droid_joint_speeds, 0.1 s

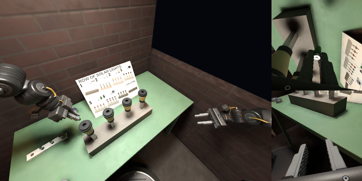R joints 67 73 -109 83 -14 65 -149, 426 -398 98, 7 95 -32, 100 -4 8, 35. L joints 106 65 -106 132 -65 8 -98, 400 302 201, 6 -34 -94, 97 24 -3, 13. Torso joints 702. Base. Camera 132 -1 662, 70 -1 -71, -2 -100 0

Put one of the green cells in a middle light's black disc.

[0.02, 0.01, 0.00, 0.01, -0.02, -0.01, 0.00, 0.68, 0.23, -0.70, 0.13, -0.09, 0.00, 0.27, 0.28, 1.00, -0.007, 0.000, 0.000, 0.00]
